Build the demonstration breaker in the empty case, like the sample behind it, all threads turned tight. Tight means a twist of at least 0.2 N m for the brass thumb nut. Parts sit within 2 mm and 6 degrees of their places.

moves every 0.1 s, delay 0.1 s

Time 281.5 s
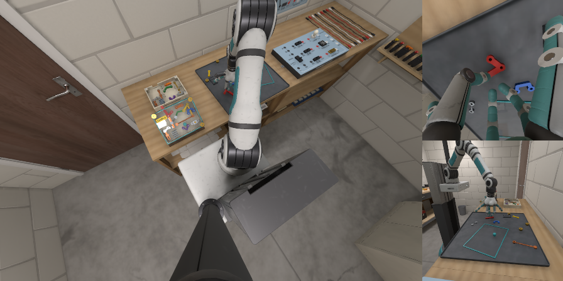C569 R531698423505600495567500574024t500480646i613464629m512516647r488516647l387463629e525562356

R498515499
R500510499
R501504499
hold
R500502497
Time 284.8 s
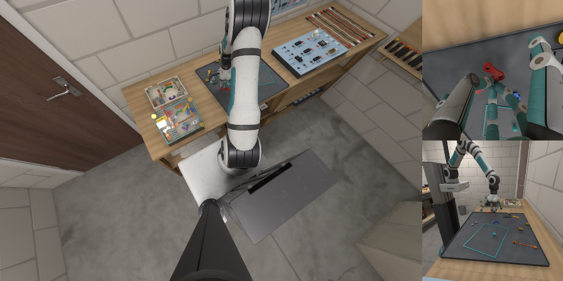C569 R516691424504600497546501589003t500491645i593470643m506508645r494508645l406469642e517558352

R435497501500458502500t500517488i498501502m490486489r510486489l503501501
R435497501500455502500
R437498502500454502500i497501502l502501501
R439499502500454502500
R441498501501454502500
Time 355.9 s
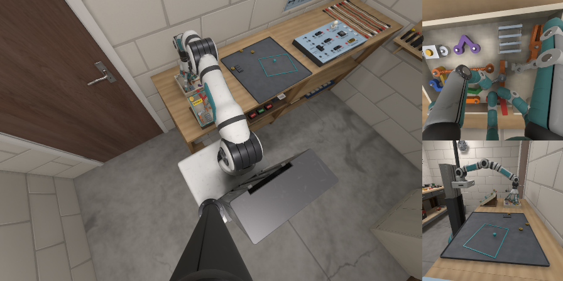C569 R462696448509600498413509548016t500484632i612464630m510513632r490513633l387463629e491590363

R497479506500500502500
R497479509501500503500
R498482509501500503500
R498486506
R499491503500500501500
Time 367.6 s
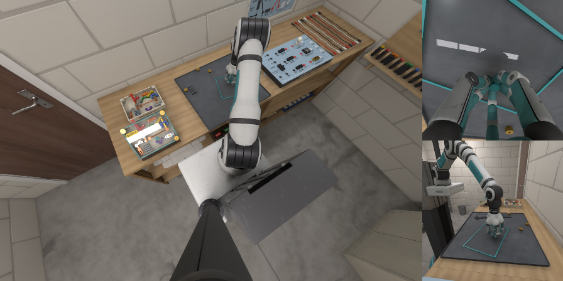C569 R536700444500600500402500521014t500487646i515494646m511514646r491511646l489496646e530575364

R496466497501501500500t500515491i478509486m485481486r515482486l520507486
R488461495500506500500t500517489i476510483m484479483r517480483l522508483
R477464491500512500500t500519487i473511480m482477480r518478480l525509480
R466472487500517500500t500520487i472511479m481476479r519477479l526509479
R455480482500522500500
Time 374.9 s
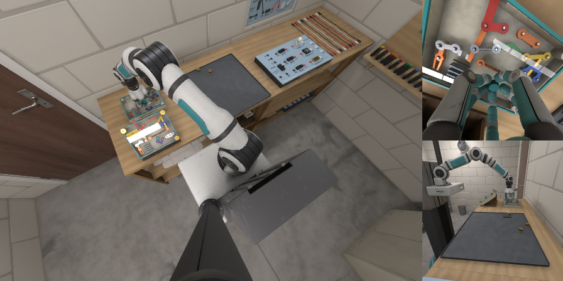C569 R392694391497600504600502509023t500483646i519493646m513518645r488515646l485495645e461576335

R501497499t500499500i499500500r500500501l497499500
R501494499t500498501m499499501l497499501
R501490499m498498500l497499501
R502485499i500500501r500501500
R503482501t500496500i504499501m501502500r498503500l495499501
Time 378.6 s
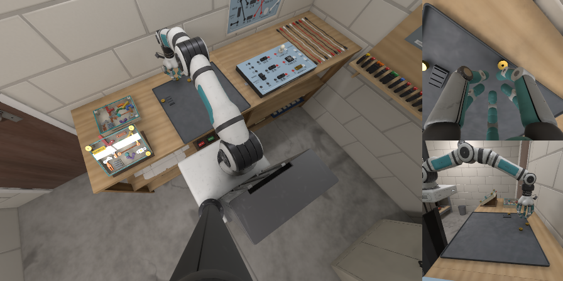C569 R437688443500600500597500523034t500475646i523492646m515520646r485520647l476493646e483588359

hold
hold
hold
hold
hold
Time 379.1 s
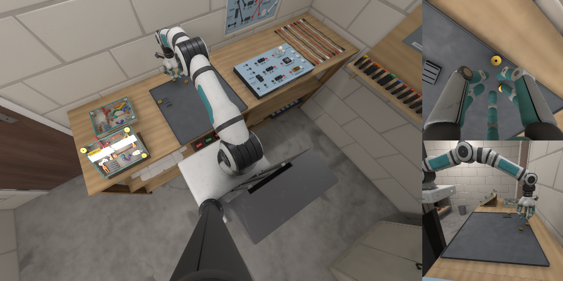C569 R437688443500600500597500523034t500475646i523492646m515520646r485520647l476493646e484588359

hold
hold
hold
R502502499
R502506500
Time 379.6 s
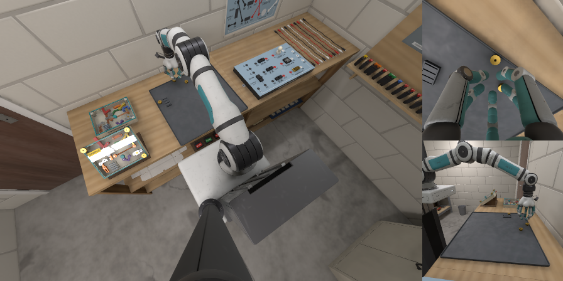C569 R437688443500600500597500523034t500475646i523492646m515520646r485520647l476493646e483588359

R503509500
R502508500
R502504500
hold
hold
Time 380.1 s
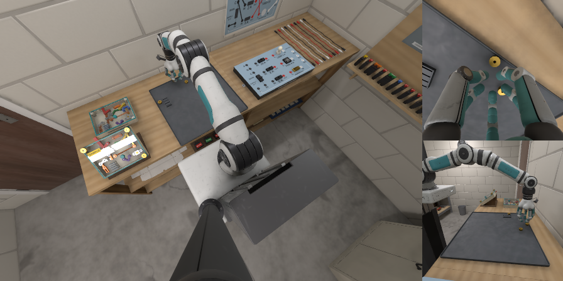C569 R438692443500600500597500523034t500475646i523492646m515520646r485520647l476493646e483590360

R501499499
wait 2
R499501501
R495502503
R490504505
R487506507
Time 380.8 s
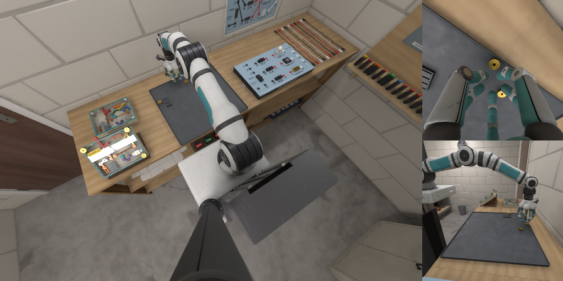C569 R435693445500600500597500523034t500475646i523492646m515520646r485520647l476493646e482595361

R489509507
R492511505
R496512503
R499512501
R500508500
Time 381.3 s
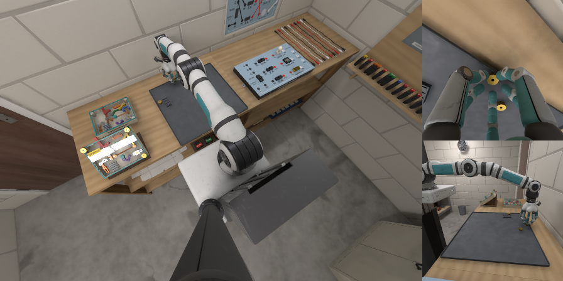C569 R431699447500600500597500523034t500475646i523492646m515520646r485520647l476493646e480610362

R501504499
hold
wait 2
Rt500503500i498501500m498498500r502497500l503501500
Rt500505500i496501500m498497500r503496500l504501500
Rt500504500m498497500
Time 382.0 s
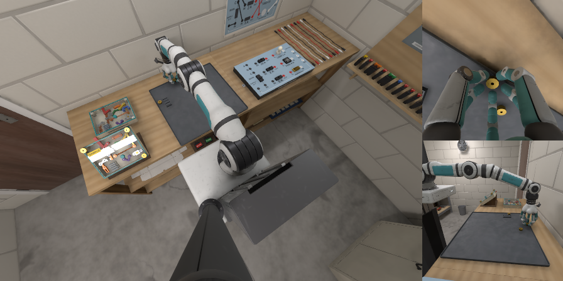C569 R431701447500600500597500523031t500476646i523493646m514520646r486519647l477493646e480611362

Rt500502499i497501499m498497499r502497498l504501499
Rt500507497i490503496m494492496r506491495l510503496
Rt500499500i501500500m500501500r500499500l499500500
R502499497t500502500i497501499m498497499r502497499l503501499
R504500495t500502499i496501498m499498499r503497498l503501498
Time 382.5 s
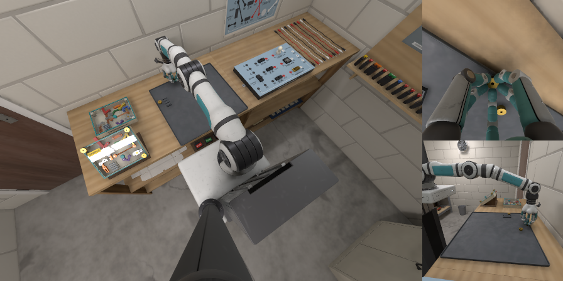C569 R431701447500600500597500523020t500481645i518494645m511515645r490514645l483495645e480610362

R506499492m498496498l505501498
R508499488t500502499i497501499m499499499r501498499l502500499
R508500487t500501500i498501499m500501500r500500501l500500501
R507500489t500499501i500501500l498500501
R506501492i500500501m501502501r499501501
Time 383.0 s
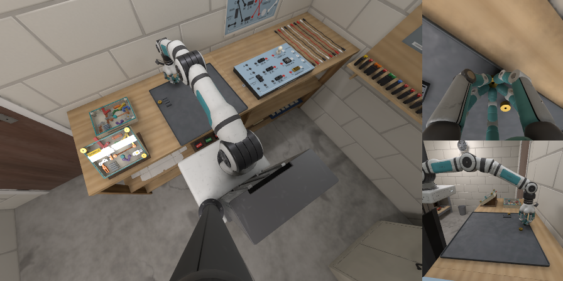C569 R433700443500600500597500523015t500483645i516495644m509513644r491512644l486495644e480598360

Rt500496501i503499501m503503502r497504501l496499501
R503503498t500493501i505498502m504505502r495507502l493497502
R502506498t500493501i506498502m504506502r495507502l492497502
R502507498i506498502
R502507498i504499501
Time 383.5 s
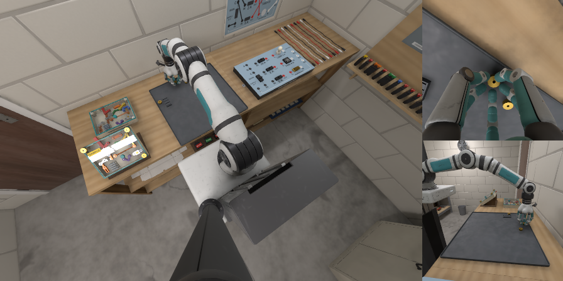C569 R434701442500600500597500523030t500476646i523492647m514519646r486518646l478493646e481597360

R501502500
Ri501501500
Ri500501500
Ri499501500
Rr500501500
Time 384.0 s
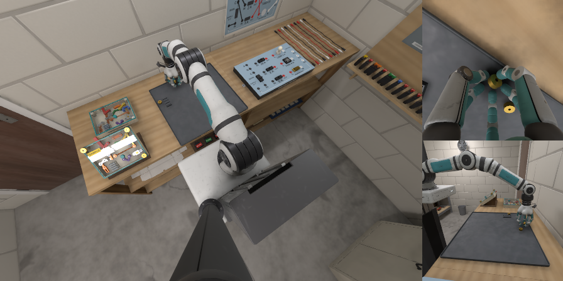C569 R434703442500600500597500523033t500475646i525491647m514520647r485520647l476492647e481598361

Ri499501500
Ri499502500
R501497499
R501493499
R502488500500496500500i499500500
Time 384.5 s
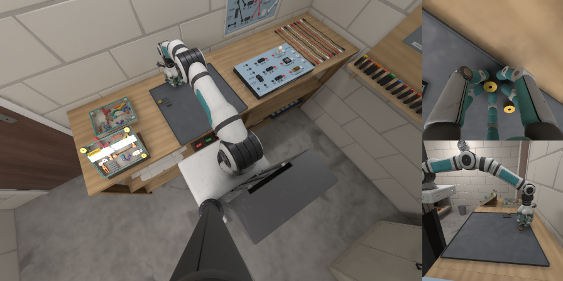C569 R434702441500600500597500523034t500475646i524493647m514520647r485520647l476492647e481597360

R504485501500488500500
R506485502500480500500i500499500
R508488503500475500500
R509489504500471500500
R511491505500467500500
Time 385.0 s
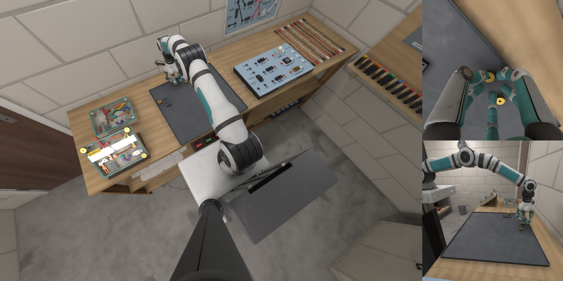C569 R437696443500600500585500553034t500475646i524492647m514520647r485520647l476492647e482593360

R514492506500464500500
R515494507500460500500
R516495507500458500500
R516496507500457500500
R516496507500457500500
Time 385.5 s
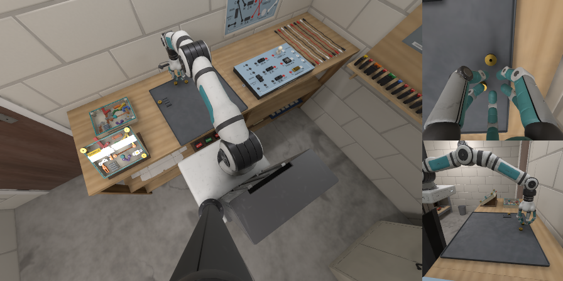C569 R444693447500600500527500596034t500475646i524492647m514520647r485520647l476492647e486592362

R516497507500460500500
R515498507500464500500
R514498506500470500500
R512498505500476500500
R510498504500482500500
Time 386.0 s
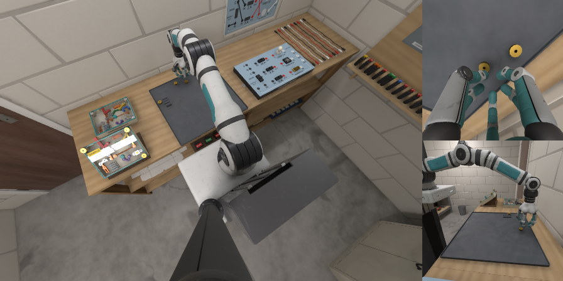C569 R451692451500600500462500592034t500475646i524492647m514520647r485520647l476492647e490592363

R507499503500488500500
R504499501
R502499500500498500500
R502499499
hold
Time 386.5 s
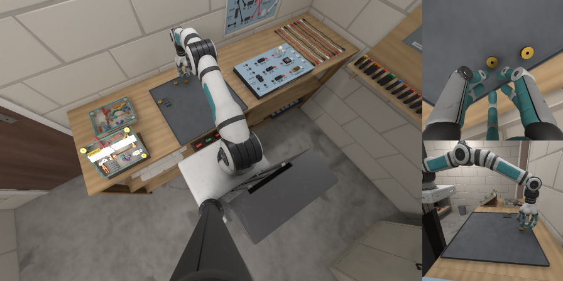C569 R454692452500600500447500585034t500475646i524492647m514520647r485520647l476492647e491593364

hold
R500501495
R500503490
R500504486
R500506484
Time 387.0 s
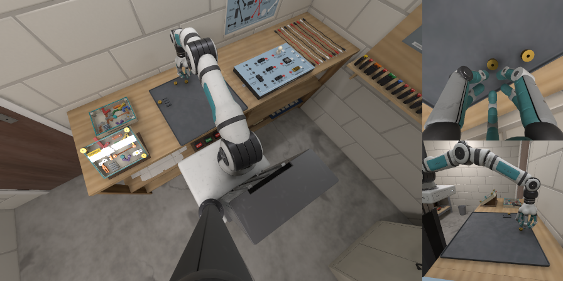C569 R454693449500600500448500585034t500475646i524492647m514520647r485520647l476492647e490589363

R500512485
R500516489
R501517495
R501515498
R501510499
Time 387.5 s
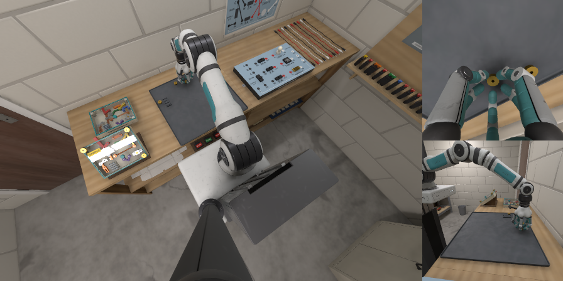C569 R453701444500600500447500585034t500475646i524492647m514520647r485520647l476492647e489589363

R501504499
hold
hold
Rt500502500i498501500m499499500r501498500l502501500
Rt500505500i495502500m498496500r503495500l505502500
hold
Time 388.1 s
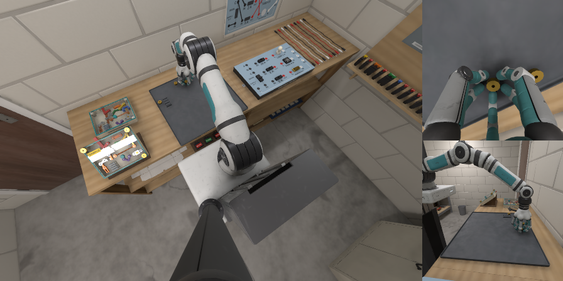C569 R453703444500600500448500585033t500476647i523493647m514520647r486520647l477492647e489590363

Rt500505500i494502500m497496500r503495500l505502500
Rt500505500i494502500m497496500r503495500l505502500
Rt500505500i494502500m497496500r504495500l505502500
Rt500501500i497500499m499499500r501498499l502500499
Rt500504497i492502495m496494496r505494495l508502495
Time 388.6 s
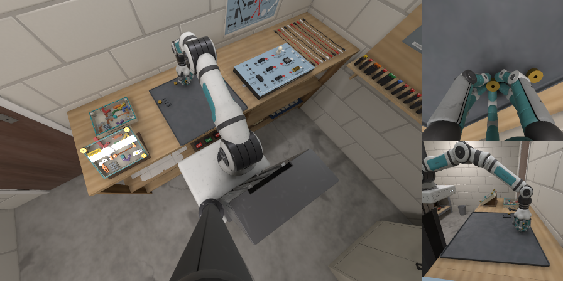C569 R453703444500600500448500585021t500482647i518494648m512516648r489515648l482494648e489590363

Rt500508495i486504492m492489493r508489492l513504492
Rt500511494i483505490m490487491r510486491l516505491
R501498499r509487491
R501493499r509488492
R501486499m491489492
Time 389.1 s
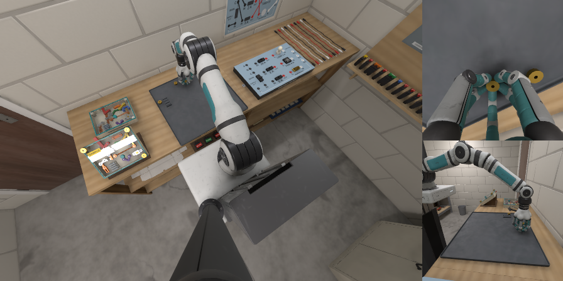C569 R453703444500600500448500585019t500483646i517495647m511514646r489514646l483494647e489589362

R498478497501499500500
R494473493501495500500
R485476484500486500500
R476483475499476500500
R468490467500467500500
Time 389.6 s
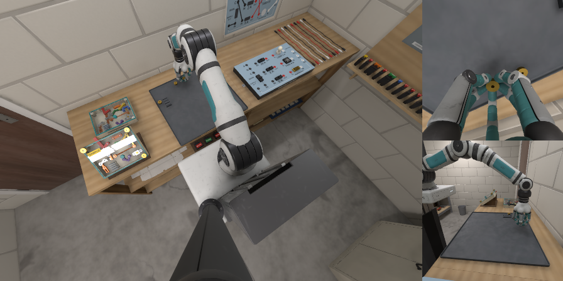C569 R448692439500600500435500576019t500483646i517495647m511514646r489514646l483494647e487579357

R464494462500460500500
R464496462500457500500
R466496465500456500500
R468497467500455500500
R469497468500455500500
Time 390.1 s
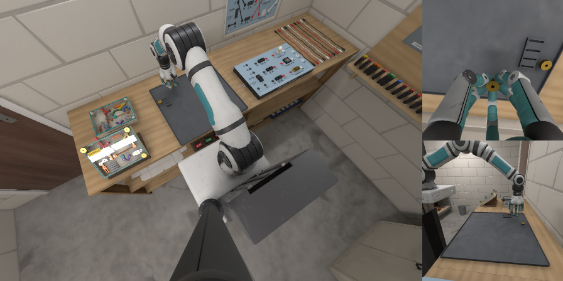C569 R429689420500600501400500509019t500483646i517495647m511514646r489514646l483494647e478572348

R470497468499456500500
R471496469499456500500
R471497469500456500500
R471497469500456501500
R471497469500455501500
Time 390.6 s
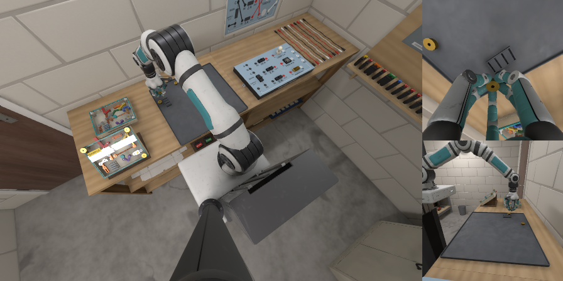C569 R412688403500600500427501431019t500483646i517495647m511514646r489514646l483494647e470570340

R471497469500455500500i484503491m490489492r510489492
R469497468500456500500
R468497467499456500500
R467497466499456500500
R467497465500457501500
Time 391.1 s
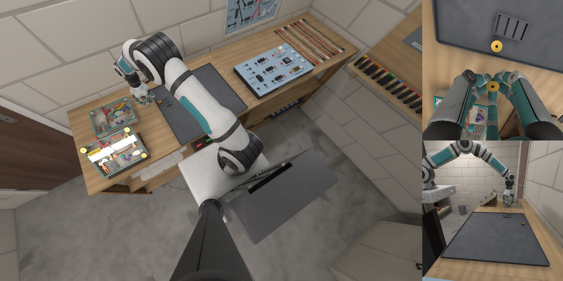C569 R394687385501600500504500400019t500483646i517495647m511514646r490514646l483494647e462571331

R467496466500461501500
R469498467500466501500
R475501473500474501500
R481503479500482500500
R489503488500490500500
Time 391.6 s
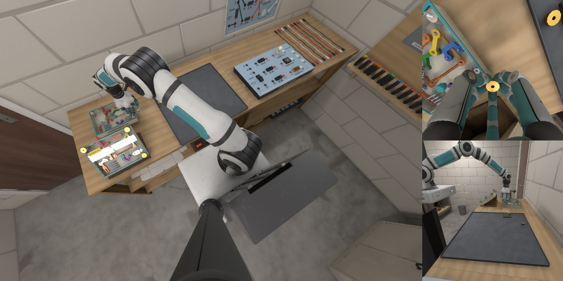C569 R378687369500600500562500421019t500483646i517495647m511514646r490514646l483494647e455575324

R496505494
R500504498500499501500
R501502499
hold
R501500500
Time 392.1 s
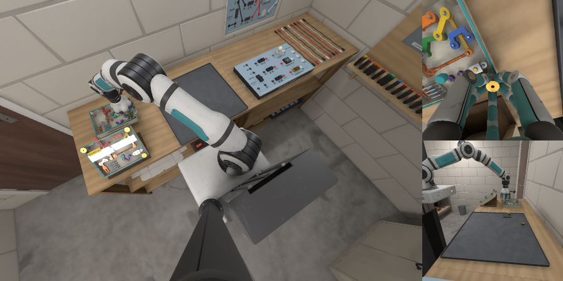C569 R375690366500600500567500426019t500483646i517495647m511514646r490514646l483494647e454577323

hold
hold
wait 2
R500499499
R500500499
R500502499
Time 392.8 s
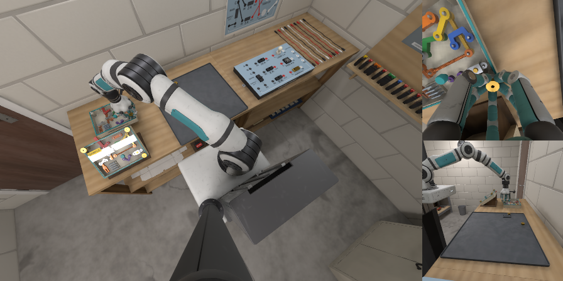C569 R375690366500600500567500426019t500483646i517495647m511514646r490514646l483494647e453577324

R501503500
R502504500
R502503500500500500500t500511494m489490492r509489492l516504491
R501503500
R501502500
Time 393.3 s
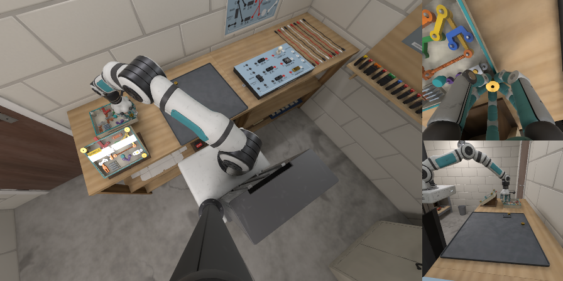C569 R375693366500600500567500426019t500483646i517495647m510515646r489514646l483494647e453579324

hold
R502501500
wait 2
R502500500500522500500
R502500500500543500500
R502501500500551500500
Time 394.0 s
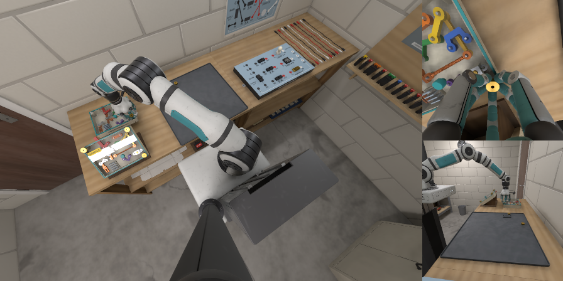C569 R374693366500600500549500413019t500483646i517495646m510515646r489514646l483494647e453579324

R502500500500552500500
R502500500500552500500
R502500500500552500500
R502500500500552500500i484502492m490489492r509488492l515505491
R502500500500552500500
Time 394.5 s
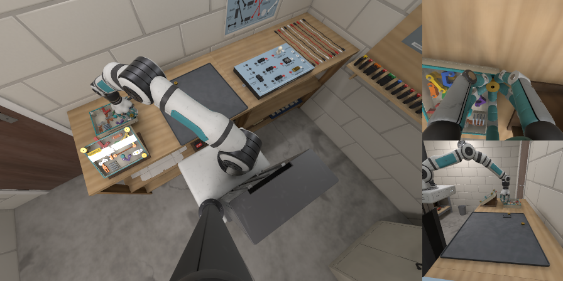C569 R375693366500600500456500410019t500483646i517495646m510515646r489514646l483494646e453579324

R502500500500552500500
R502500500500552500500
R501500500500552500500
R501500500500552500500
R502500500500552501500
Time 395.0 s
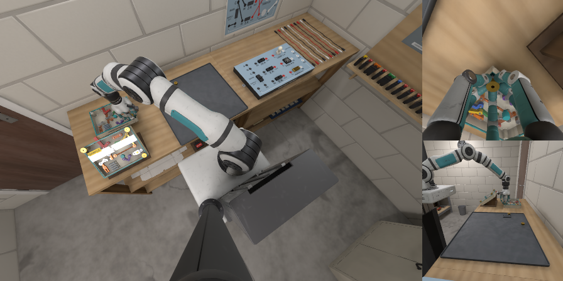C569 R375693366500600500401500486019t500483646i517495647m511514646r490514646l483495646e452579324

R502500500500552501500
R501500500500552500500
R501500500500553500500
R501500500500553500500
R502500500500552500500
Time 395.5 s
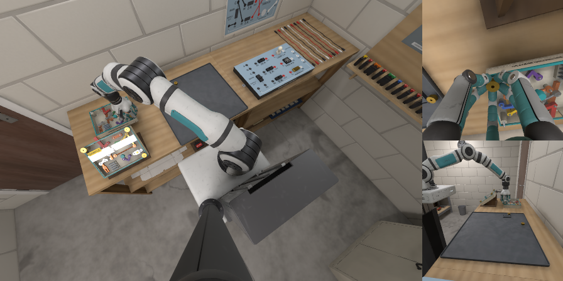C569 R375693366500600500433500574019t500483646i517494647m511514646r490514646l483495646e453579324

R502500500500552500500
R502500500500552500500
R502500500500552500500
R502500500500552500500m489490492r508488493l516503492
R502500500500552500500
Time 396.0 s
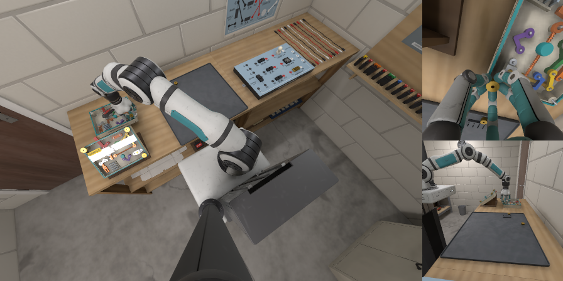C569 R375693366500600500523500597019t500483646i517494647m511514646r490514646l483495646e453579324

R502500500501552500500
R502500500501552500500
R502500500500551500500
R502500500500551501500
R502500500500552500500l516505491
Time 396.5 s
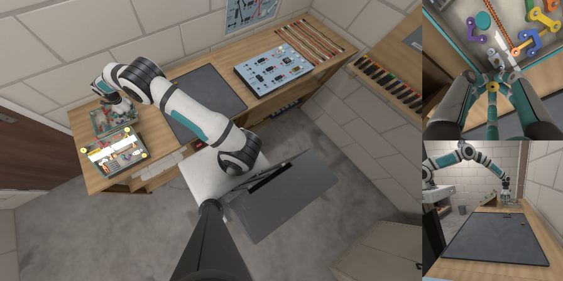C569 R375693366500600500593500536019t500483646i517495647m510515646r489514647l483494647e453579324

R502500500500552500500i485502493r509489493l515505492
R502500500500537500500t500505498i493501497m495495497r504495497l507502497
Rt500499500i501500500m500499500r500499500l500499500
R502500500500488500500m500501500r499500500
R502500499500464500500m500501500r500501500l500499500
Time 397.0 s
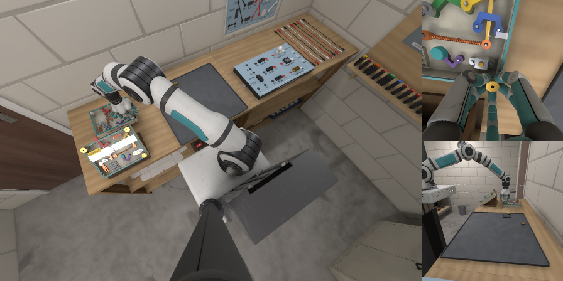C569 R375693366500600500597500477021t500481647i518494647m511515646r488514647l481493647e453579324

R502499499500451500500t500500499i500499499m501501499r500501499l499500499
R501499499500447500500t500499500i501499500m502501500r500502500
R501498499500447500500t500495500i505497500m503504500r497505500l495499500
R502497499500448500500t500494500i505497500r497506500l495499500
R502497499500448501500i504498500m502503500r498504500
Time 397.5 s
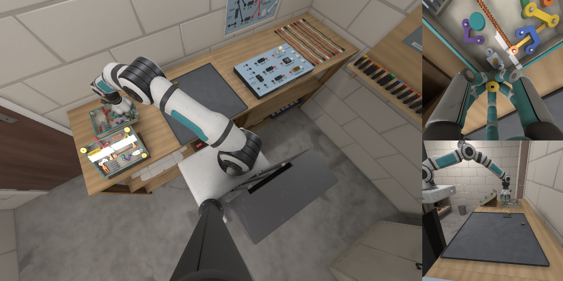C569 R375693366500600500578500563028t500478646i521493647m513518646r486517647l479492647e453579324

R501498499500447501500t500498500r500502500
R501498499500447500500
R501498499501448500500t500501500
R501498500500448500500
R502498500500448500500
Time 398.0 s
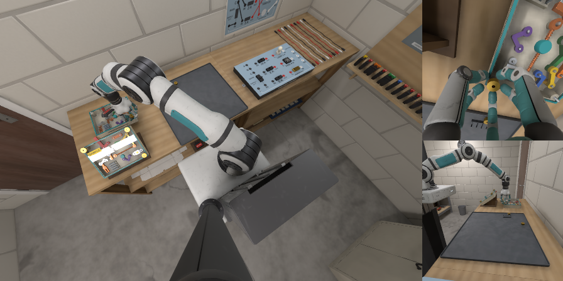C569 R375693366500600500490500599033t500475646i524492647m514520646r485520647l476492647e453578324

R502499500500448500500
R501499499500447500500
R501499499500447500500
R501499500500448500500
R501498500500448500500
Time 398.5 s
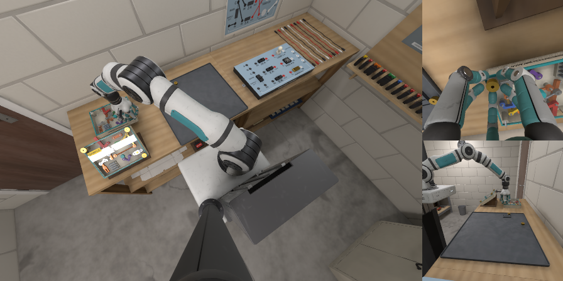C569 R375693366500600500411500545033t500475646i524492647m514520646r485520647l476492647e453579324

R502498500500448500500
R502498499500448500500
R501499499500448500500
R501499500500447500500
R501499500500447500500
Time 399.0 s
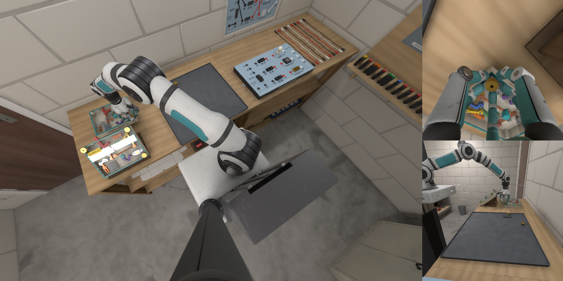C569 R375692366500600500413500451033t500475646i524492647m514520646r485520647l476492647e453579324

R502499500500448500500
R502499499500448501500
R501499499500448501500
R501498500500448500500t500503500i497502500m499498500r502497500l503501500
R502498500501447500500t500504500i495502500m498497500r503496500l505502500
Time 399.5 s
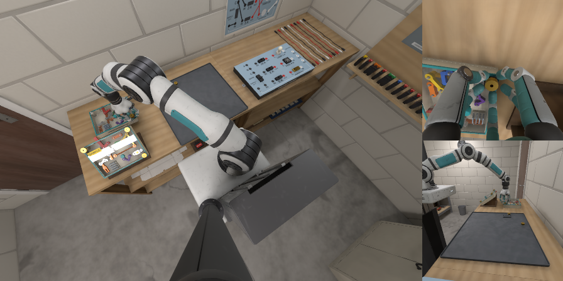C569 R375693366500600500494500400033t500475646i524492647m514520646r485520647l476492647e453579324

R502499500501456500500t500504500i495502500r503495500
R501499499500476500500t500504501i494502500m498497501r503495500l505502500
Ri494502500m498496501r503495500l505502500
Rt500499500i497501500m497496500r504495500l505502500
Rt500499499i499500499m496495499r501499499l501500499
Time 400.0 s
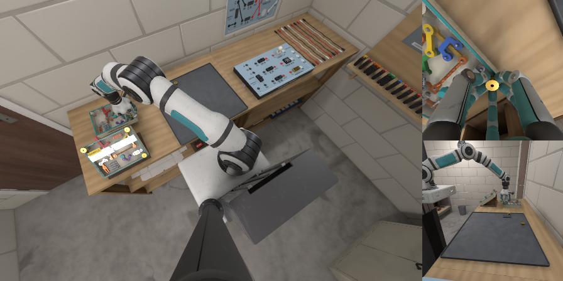C569 R375692366500600500544500410023t500480648i518494648m511516647r489515648l482494647e453579324

R502499499500509500500l500500499
R502499500500529500500t500508497i491503495m497495497r504494496l507503496
R501499500500545501500t500512496i485506493m494492495r508489494l513505494
R501499500500551501500t500514494i482508490m491488491r511485490l519505490
R501498499500553500500r510484490
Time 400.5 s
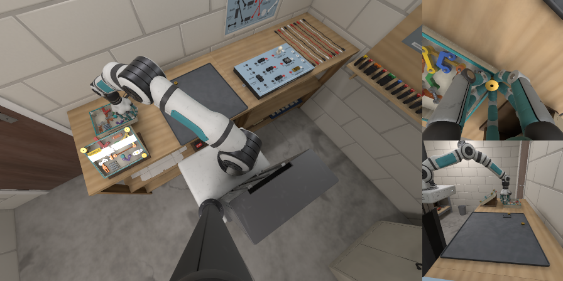C569 R375693366500600500497500400019t500481647i517494647m510513647r490515647l482495647e453578324

R501499499500553500500
R502498499500553500500r508483490l517503491
R502498499500553500500
R502498500500552500500
R502498500500552500500
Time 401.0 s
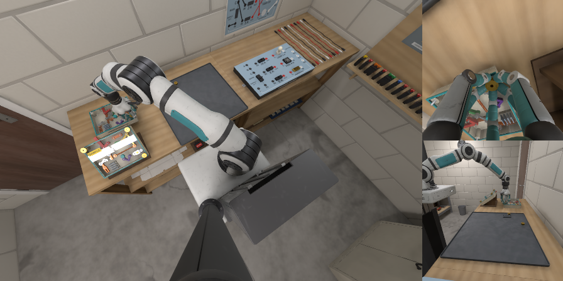C569 R375693366500600501414500449018t500481647i516494647m509513646r490514647l482495647e453578323

R502498499499553500500
R503498499499553501500
R503498499500553500500
R503498499500553500500
R503498499500552500500
